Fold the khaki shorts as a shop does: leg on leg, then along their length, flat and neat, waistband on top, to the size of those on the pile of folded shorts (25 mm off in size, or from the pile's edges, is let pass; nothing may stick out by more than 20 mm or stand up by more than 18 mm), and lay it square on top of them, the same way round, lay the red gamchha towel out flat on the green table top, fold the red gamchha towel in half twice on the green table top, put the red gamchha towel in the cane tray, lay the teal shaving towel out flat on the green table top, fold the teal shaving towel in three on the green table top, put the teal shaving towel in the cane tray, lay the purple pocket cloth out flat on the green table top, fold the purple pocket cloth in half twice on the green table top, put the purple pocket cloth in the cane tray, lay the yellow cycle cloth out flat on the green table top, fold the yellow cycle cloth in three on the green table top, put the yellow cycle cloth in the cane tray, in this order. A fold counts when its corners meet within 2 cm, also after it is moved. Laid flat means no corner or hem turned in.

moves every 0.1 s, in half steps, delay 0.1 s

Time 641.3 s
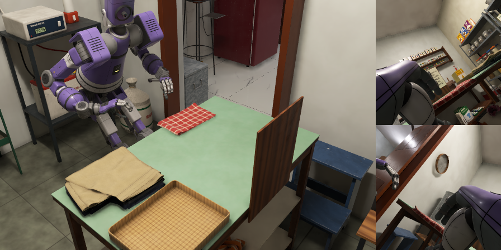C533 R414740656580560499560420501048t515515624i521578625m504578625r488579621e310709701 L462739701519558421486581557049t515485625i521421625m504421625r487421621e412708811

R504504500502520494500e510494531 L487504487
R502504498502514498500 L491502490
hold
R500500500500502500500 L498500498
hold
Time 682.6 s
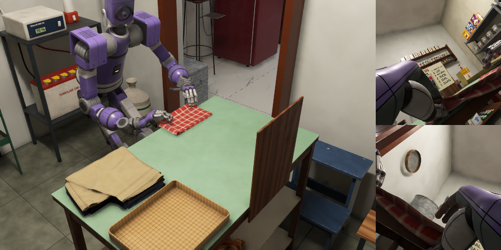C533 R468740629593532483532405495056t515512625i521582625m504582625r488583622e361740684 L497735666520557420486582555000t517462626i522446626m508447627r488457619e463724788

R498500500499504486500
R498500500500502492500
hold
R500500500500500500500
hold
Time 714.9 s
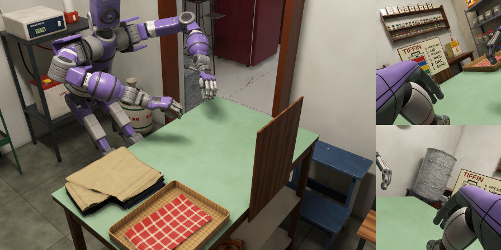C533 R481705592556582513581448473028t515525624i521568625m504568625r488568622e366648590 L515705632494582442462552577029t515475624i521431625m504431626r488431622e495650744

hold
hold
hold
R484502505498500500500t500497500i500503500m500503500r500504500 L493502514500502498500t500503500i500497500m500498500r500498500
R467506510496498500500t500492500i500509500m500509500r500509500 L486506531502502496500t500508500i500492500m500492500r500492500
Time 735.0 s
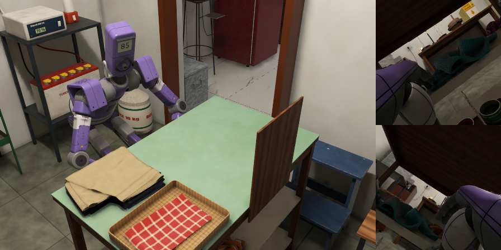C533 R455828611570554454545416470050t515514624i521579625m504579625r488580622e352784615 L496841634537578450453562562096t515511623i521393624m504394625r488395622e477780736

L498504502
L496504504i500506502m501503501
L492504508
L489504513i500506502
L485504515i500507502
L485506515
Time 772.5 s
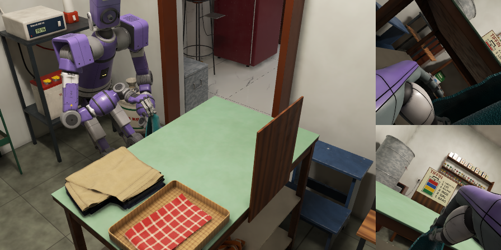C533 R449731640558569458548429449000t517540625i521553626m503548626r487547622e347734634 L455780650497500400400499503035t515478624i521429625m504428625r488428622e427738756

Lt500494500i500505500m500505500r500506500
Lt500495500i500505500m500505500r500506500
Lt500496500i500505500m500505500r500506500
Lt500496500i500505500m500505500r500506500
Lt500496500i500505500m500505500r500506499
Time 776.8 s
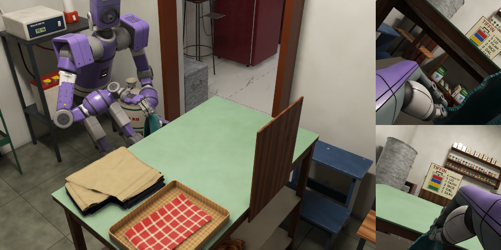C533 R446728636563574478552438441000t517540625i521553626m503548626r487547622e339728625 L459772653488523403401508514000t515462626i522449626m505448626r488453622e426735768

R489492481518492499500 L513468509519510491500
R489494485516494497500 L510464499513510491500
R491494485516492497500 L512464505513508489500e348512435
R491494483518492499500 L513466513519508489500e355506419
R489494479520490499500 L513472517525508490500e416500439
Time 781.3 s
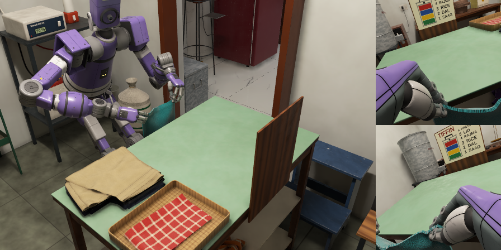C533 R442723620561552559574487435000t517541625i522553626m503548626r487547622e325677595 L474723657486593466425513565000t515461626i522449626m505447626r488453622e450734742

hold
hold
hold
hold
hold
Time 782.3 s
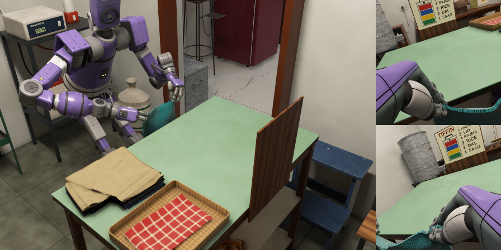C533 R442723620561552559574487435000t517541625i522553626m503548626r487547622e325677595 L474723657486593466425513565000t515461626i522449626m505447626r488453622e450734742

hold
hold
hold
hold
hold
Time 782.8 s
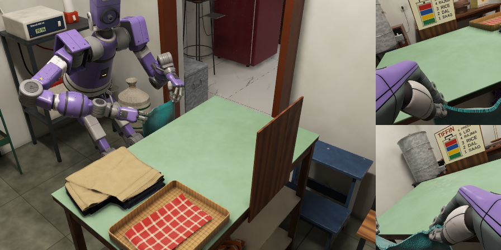C533 R442723620561552559574487435000t517541625i522553626m503548626r487547622e325677595 L474723657486593466425513565000t515461626i522449626m505447626r488453622e450734742

hold
hold
hold
hold
hold
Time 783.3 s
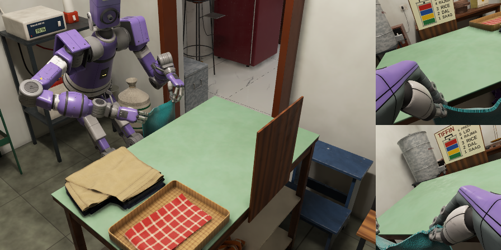C533 R442723620561552559574487435000t517541625i522553626m503548626r487547622e325677595 L474723657486593466425513565000t515461626i522449626m505447626r488453622e450734742

hold
hold
hold
L502500500
R508500492500500502500 L510500493502500500500
R517502483500500504500 L521500487504500500500
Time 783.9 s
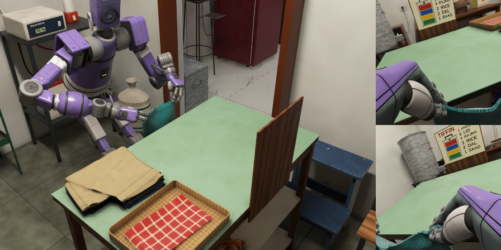C533 R442723620561552559574487435000t517541625i522553626m503548626r487547622e326677594 L475723657486593466425513565000t515461626i522449626m505447626r488453622e450734742

R530502472500500508500 L533502476508500502500
R538504464501500510500 L542504467508500504500
R542502459501502512500t500522491i497486494 L546504463508500506500
R540504460503502512500t500520493i498487495 L546504463508500506500
R542504459505500510500t501524491i498484494m501492496 L544506465506500506500
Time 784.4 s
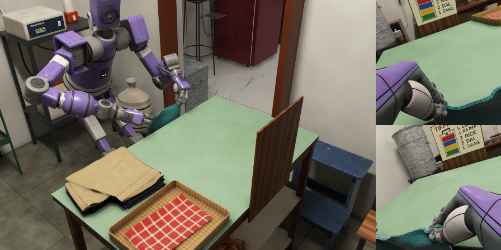C533 R450724612557556559575493434000t516541625i521553626m503549626r487547622e338669589 L484724650484595472425506566000t515461626i522449626m505447626r488453622e458730732

R542508459504500508500t501522491i499485494m501493496 L544506465506500506500
R542508461504500506500t500520493i498486495m501493497 L544506463506498506500
R544506461504502508500t500522491i497486494m502493496 L546506461506498506500
R544508461506502508500t500521492i497487495 L544508461504500506500
R544506461506500508500t500523491i497486494 L546506463504500506500
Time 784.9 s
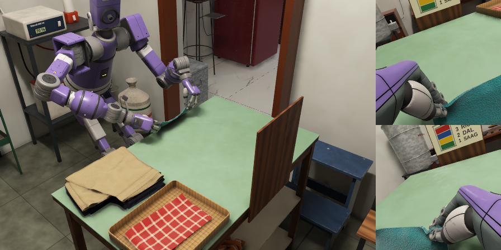C533 R461725602554557562575501434000t517541625i522553626m504549626r487547622e351666588 L495726641478595478425498566000t515461626i522449626m505447626r488453622e464723722

R542508461506500506500t500520493i498486495e546508501 L546506463504500506500
R544504461504500506500e544514503 L544506461504500506500
R544506461e544522503 L544506461504500504500
R542506463502502504500m500492496e538526506 L542506463
R542504463 L542502463500500500500e523466475
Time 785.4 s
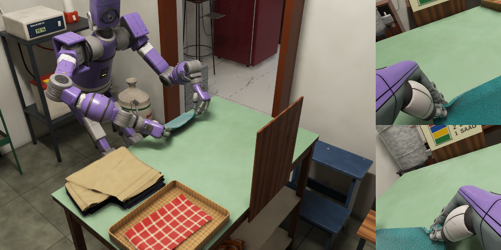C533 R472727592551557565575508434000t516542626i521554627m505549626r487547622e363670588 L507727631473595482425491566000t515461626i522449626m505448626r488453622e470715712

R544500461 L544500463500500500500e529456478
R546504461e549532513 L546504463e527456474
R546502461500500502500e551534517 L544504461500498502500e522452471
R544504461 L542502461e522448469
R542502463 L544502463e518446465
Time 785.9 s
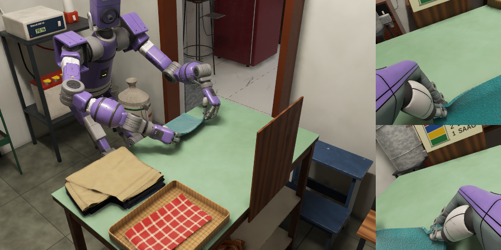C533 R483728582550557565575510434000t516541626i520554627m504549626r487547622e376678592 L518728621472595483425489565000t515461626i522449626m505448626r488453622e476703705

R536502470500500500500e556524525 L536502470500500500500
R525502476e541520522 L525502478
R511502487500502502500e523512511 L513500489
Re508502502
R500500500 L500500500
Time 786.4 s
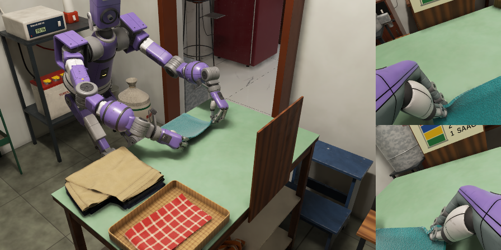C533 R490728576549557565575511434000t516541626i520554627m504549626r487547622e385682596 L525728615472594483425489565000t515461626i522449626m505448626r488453622e477695699

hold
hold
B505500500
B517500500
R502502498502500500500 B533500500
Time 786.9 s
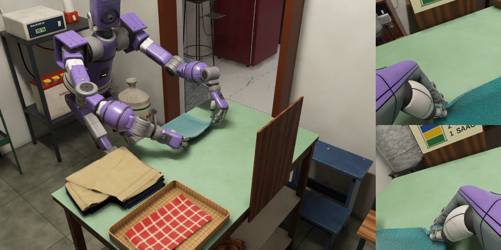C533 R490728576550557565574510434000t516541626i520554627m504549626r487547622e386682594 L525728615472595483425490565000t515461626i522449626m505447626r488453622e479695698

B546500499
B556500499
B558500499
B557499500
B548499500
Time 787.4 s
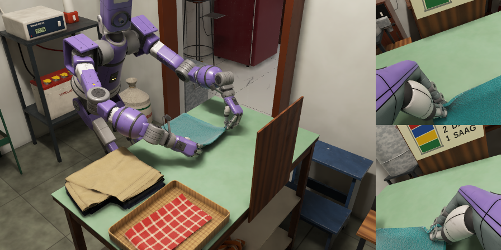C533 R509728558550557565574511434000t516541626i520554627m504549626r487547622e406682577 L544728597472595483425489565000t515461626i522449626m505448626r488453622e499695679

B533500500
L496496504500500500500 B516500499
hold
hold
L498498500
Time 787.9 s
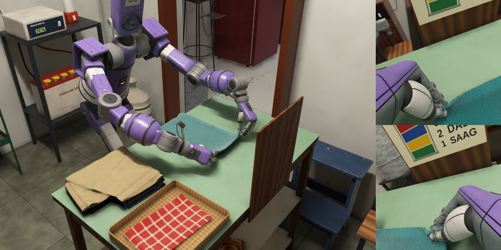C533 R518728550550557565574511434000t516541626i520554627m504549626r487547622e413682571 L553728589472594484425489566000t515461626i522449626m505448626r488453622e506695673

hold
hold
hold
hold
hold
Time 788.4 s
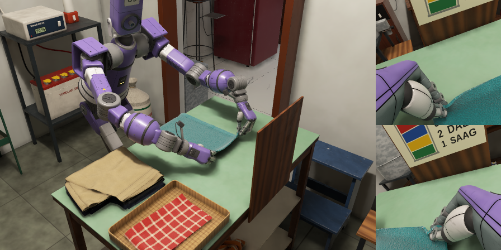C533 R518728550550557565574511434000t516541626i520554627m504549626r487547622e413682571 L553728589472594483425489566000t515461626i522449626m505448626r488453622e506695673

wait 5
B505500500
B516500501
B529500502
B532500502
B523500502
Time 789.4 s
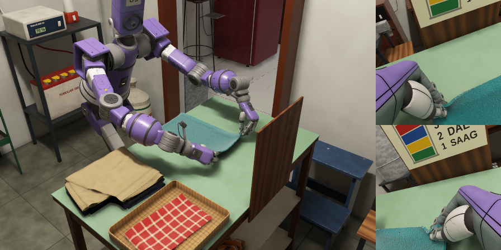C533 R524728546550557565574511434000t516541626i520554627m504549626r487547622e420682564 L559728585472595483425489565000t515461626i522449626m505448626r488453622e513695668

hold
hold
hold
hold
hold
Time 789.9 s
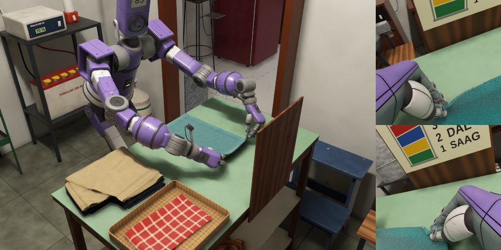C533 R527728543550557566574511434000t516541626i520554627m504549626r487547622e422682563 L562728583472594483425489565000t515461626i522449626m505448626r488453622e515695666

hold
hold
hold
R500502500 L500502500
R500504500t500513495i500491497m500498498r500505500 L500504500t503471486i498515493m500507495r499495500
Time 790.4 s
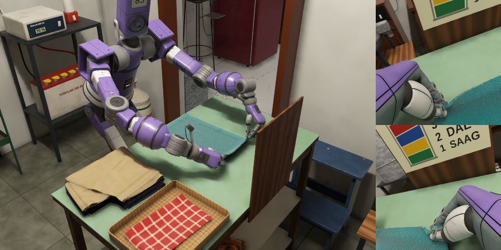C533 R527728543550557566574511434000t516541626i520554627m504549626r487547622e422682563 L562728583472594483425489565000t515461626i522449626m505448626r488453622e515695666

R500506500t499497498i501504499m500511500r500510501 L500504500t501493495i499497499m499494498r500490500
R500506500t499485499i500512500m500516500r499520501e500512504 L500506500t500513499i500489499m499488499r499480500
R500506498t499482499i499515498m501519499r500515500 L500508500t502516499i503483500m499484499r500485500
R500506498t499484500i499514499m501513499r501509499 L500508500t501518500i503482499m500487500r501491499
R500504500t500493500i500507499m500506499r501506499 L500506500t500509500i501490500m500493500r501494500
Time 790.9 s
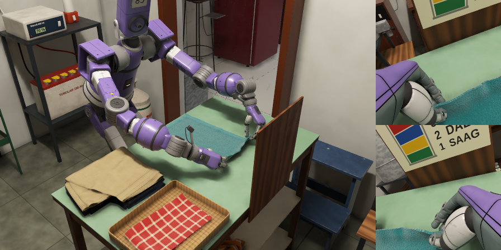C533 R527730543550557566574511434023t515528624i521566626m504566625r487565622e423684564 L562730583472595483425489565022t515472624i520436625m504434625r487435622e514696666

R498504500i500502500 L502504502t500502500i500497500m500498501
R498502498 L502504504i499501501
R498502496i500499500 Lm500501500
Li500501500m500501500
hold
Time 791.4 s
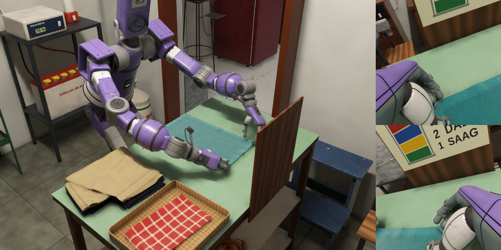C533 R527730543550557566574511434031t515524625i521570625m504570625r488569622e423684564 L562731583472594483425489565031t515476624i521430626m504430625r488431622e514696667

hold
R494500492 L508500508
R485500485 L515500517
R474498473 L524498529
R470496468 L528496534
R470488470 L524488535
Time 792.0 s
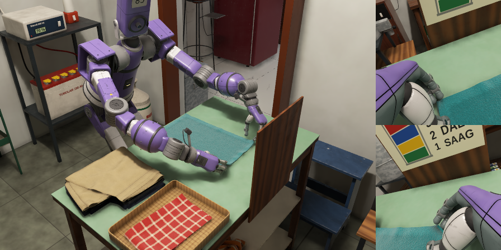C533 R523730539550557566574511434031t515524625i521569625m504570625r488569622e421684563 L566731587472595483425489565031t515476624i521431625m504431625r488431622e516696670

R471480478 L518480531
R473464488 L508468528
R476456495 L501458524
R478456503 L493456520
R481458509 L487458519
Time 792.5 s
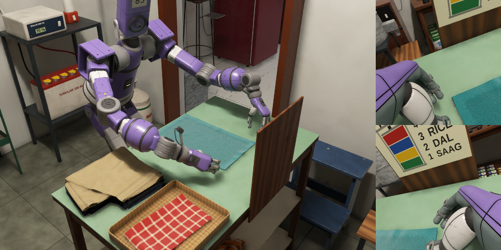C533 R516723535550557566574511434031t515524625i521569625m504570625r488569622e412680559 L569723594472595483425489565031t515476624i521431625m504431625r488431622e519696675

R479460515e459468482 L481462519
R477464521 L477464519
R471466524 L473466524
R471470526 L471468526
R475476522 L475478522
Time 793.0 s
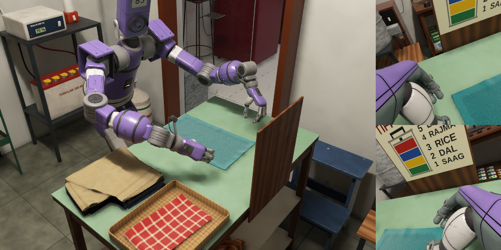C533 R510713540550557565574511434031t515524625i521569625m504569625r488569622e400673555 L563714600472595483425489565031t515476624i521431625m504431625r488431622e520699680

R481484517 L481484517
R488492509 L488492509
hold
hold
hold
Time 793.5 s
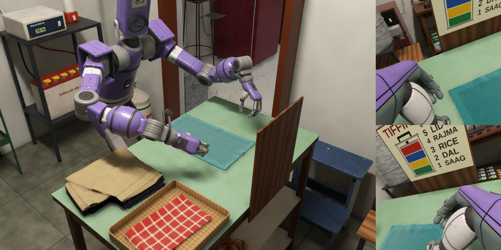C533 R507710543550557566574511434031t515524625i521569625m504570625r488569622e396671555 L560711603472595483425489565031t515476624i521431625m504431625r488431622e520700682

B496500500
R500500502 L500500500 B486500500
B471500499
B456500499
B445500498
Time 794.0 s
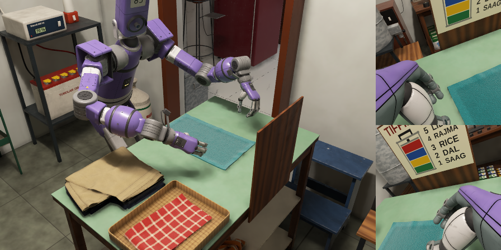C533 R502711547549557566574512434031t515524625i521569625m504570625r488569622e388671562 L555711607471594484425489565031t515476624i521431625m504431625r488431622e512700688

B438500498
B437501498
B443501499
B451500499
B464500499
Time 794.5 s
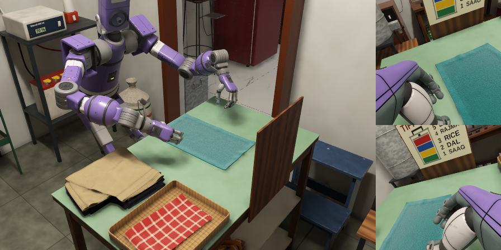C533 R477710568550557565574511434031t515524625i521569625m504569625r488569622e365671582 L531711627472594483425489566031t515476624i521431625m504431625r488431622e490700707

B479500499
hold
hold
hold
hold
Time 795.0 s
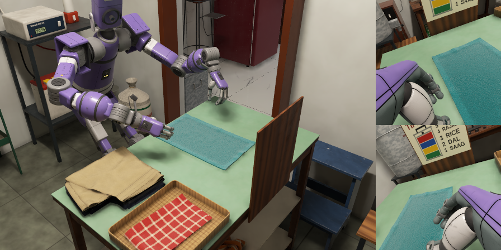C533 R472711572550557565574511434031t515524625i521569625m504569625r488569622e361671585 L525711631472594484425489566031t515476624i521431625m504431625r488431622e486700711

hold
hold
hold
hold
hold
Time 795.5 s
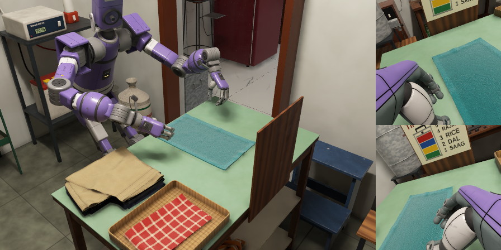C533 R472710572550557565574511434031t515524625i521569625m504569625r488569622e361671585 L525711632472594484426489566031t515476624i521431625m504431625r488431622e486700711

R500502506494498502500t500495500i500505500m500505500r500506500 L494502500500502498500t500505500i500494500m500494500r500494500
R501506512488494507500t500490500i500511500m500511500r500511500 L488508499502504496500t500511500i500489500m500489500r500488500
R501510520481492509500t500489500i500511500m500511500r500511500 L480512499504508494500i500489500m500489500
R501512524477490511500 L476514497506510492500
R502514528475488514500r500503500 L474514498506512492500t500503500
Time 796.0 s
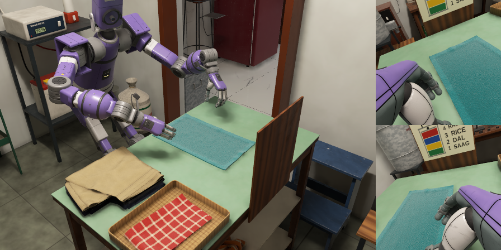C533 R472713576543567560577508436052t515514625i521580625m504581625r488581622e362668585 L522713631475596487428491569052t515486624i521420625m504420625r488419622e485702711

R502512530473486516500 L472516498504512492500
R502514530473486514500 L472516498504512492500
R502514530473488514500 L472516498504512492500
R502516530473488514500e520464503 L472516498506512492500
R502512530473486514500e522458505 L472516498506512492500
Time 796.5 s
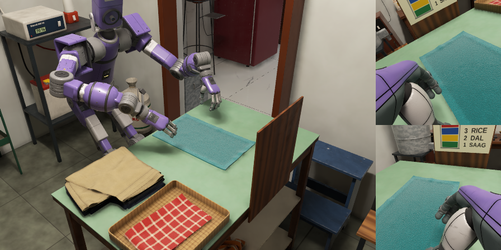C533 R471717583528584546583504444054t515512625i521581625m504581625r488581622e365660585 L515717631482598493436493576054t515488624i521419625m504419625r488419622e483706713

R502514530473486514500e522468505 L474516500503510490500
R502516530473488516500e524472507 L472516498503510490500
R500516530473488516500e526476506 L472518498506512492500
R502510530473488514500e527472508 L474512498504512492500
R500520532475488514500e531474510 L472520500504512492500
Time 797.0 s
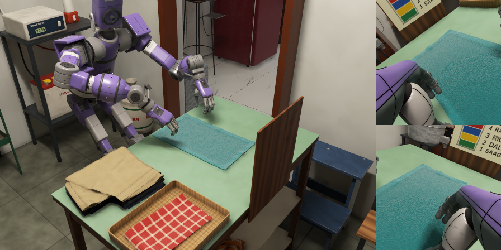C533 R471721590512596526588502453054t515512625i521581625m504581625r488581622e372653587 L508722631489599498443495582054t515488624i521419625m504419625r488419622e481709715

R502516530475488514500e531480510 L474514498504510492500
R502516530473488514500e535482512 L472516498506510492500
R502516530473488514500 L472516498506512492500
R502512526479490511500 L478512499504510494500
R501510518487492509500 L484510499502506496500
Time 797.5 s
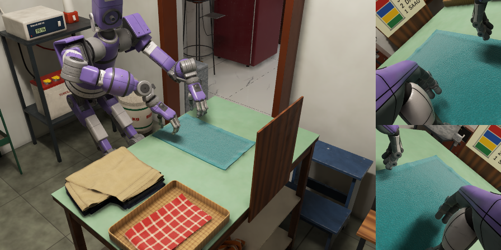C533 R471725596499600505592503462054t515512625i521581625m504581625r488581622e380648590 L501725631497600503451496587054t515488624i521419625m504419625r488419622e480711716

R500504508492496504500
hold
hold
hold
R500508500 L500506500
R500516500 L500516500
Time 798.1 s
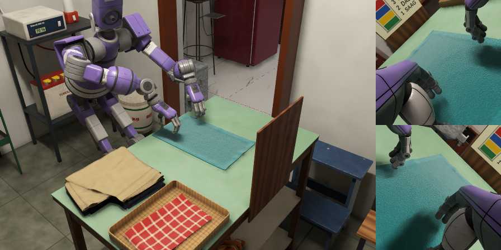C533 R471726597497600501593504463054t515512625i521581625m504581625r488581622e382648590 L500726631498600503452496587054t515488624i521419625m504419625r488419622e479712716

R500526500 L500526500
R500530500 L500532500
R500534500 L500534500
R500534500 L500534500
R500528500 L500526502500500498500
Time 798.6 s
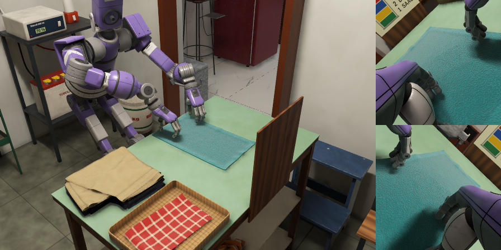C533 R471733597496600501593504463054t515512625i521581625m504581625r488581622e383653590 L500733631498600503452496587054t515488624i521419625m504419625r488419622e477715718

R500520500 L500520500
R500510500 L500510500
hold
hold
R496504502m500501501e498494500 L496506504m500499500
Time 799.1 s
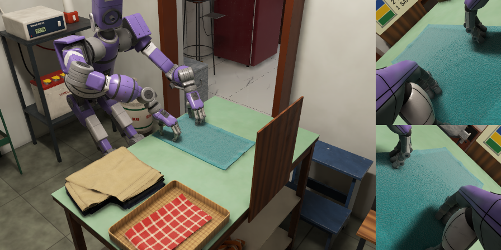C533 R471736597497600501593503463053t515512625i521581625m504581625r488581622e384654590 L500736630499600502452498588054t515488624i521419625m504419625r488419622e476716719

R492504506e498492500 L492506506
R487504511i501501501 L487506511
R483504515 L483506515
R479504517m501499500 L481506517
R481506517i500498500 L481506517
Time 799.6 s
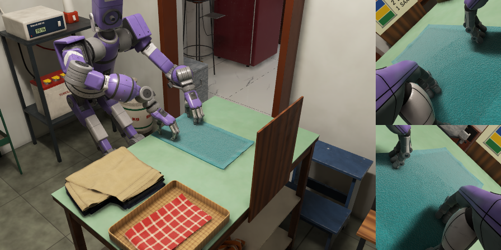C533 R468736600497600501593503463056t515512625i521583626m504583626r488581622e382653589 L497736633499600502452498588055t515487624i521417625m504418625r488419622e476718721

R481506517t500501500i500501500r500499500 L481506517i500502500m501501501
R481504515t500506500i500498500m500498500r500497500 L483506515
R483504515t500511499i500496499m500497499 L485506513t500501501m500502501
R487506511t500511498i500494499r500497500 L489506511i500503500m500502500
Rt500507499i500495499m500496500r500497500
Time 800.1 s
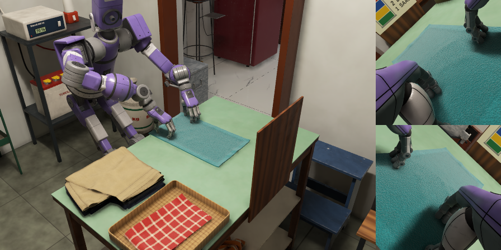C533 R464736603497600501593503463044t515521624i521580625m504580625r488579622e379654588 L493736636499600502452498587055t515488625i521418625m504418626r488419622e475719724

R496504502t500502500m500496500r500496500 L496506504t501501500i501502500
Rt500499500i500498500r500496500
Rt500498500r500496500
Li500501500m500501500
R498502500t500498501 L498504500
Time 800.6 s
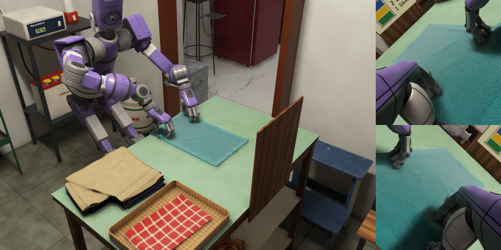C533 R464736603497600501593503463041t515522623i521579625m504577625r488573622e379654588 L493736637499600502452498587054t515488625i521419625m504419625r488419622e475719725

R498500500m500499501 L498502500
R498494500t500498501 L498496500t500500499
R498490502 L498492500
R500486500m500498500r500499500 L500486500t500499500
R500484500t500492500i500503501m500505500r500509500 L500484500i500499500
R500484500 L500484500m500499500
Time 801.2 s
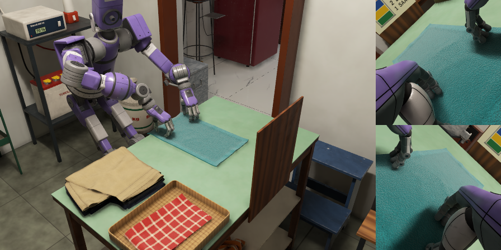C533 R464734604497600501593504463042t515520624i521578625m504576625r488572622e378652588 L493734637499600503452497588053t515488624i521420625m504420625r488419622e476718724

R500484500i500503500 L500486500
R500486500e500488502 L500486500
R500490500e500488502 L500490500
R500494500 L500494500
hold
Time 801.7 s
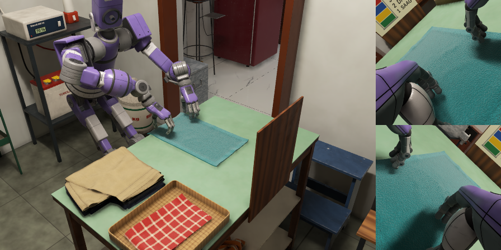C533 R464731604497600501593504463054t515512624i521581625m504582626r488581622e378650588 L493731637499600503452497587054t515487625i521419625m504419625r488419622e476717723

hold
hold
R494498504498498494500 L494496504494502498500
R487494509497496488500 L489494513488504495500
R477492513495494480500 L483492521482506493500
